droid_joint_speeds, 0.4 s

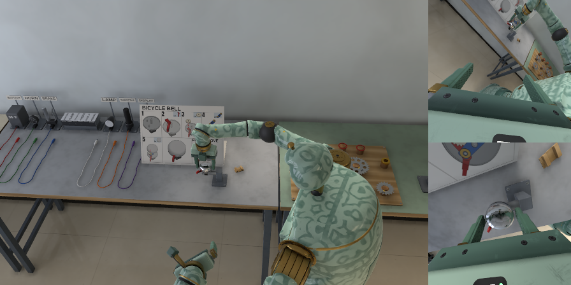R joints 99 20 -92 50 -123 107 67, 646 -207 97, 0 0 -100, -95 -31 0, 66. L joints 20 63 37 125 -100 117 -28, 361 323 311, 37 -72 -59, -64 -66 40, 110. Torso joints 289. Base. Camera -73 882 1433, 38 -63 -67, -88 -48 -5

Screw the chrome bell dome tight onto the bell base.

[-0.08, -0.01, 0.20, -0.03, -0.23, 0.14, 2.14, 0.53, 0.00, 0.00, 0.00, 0.00, 0.00, 0.00, 0.00, 0.00, 0.000, 0.000, 0.000, 0.000]
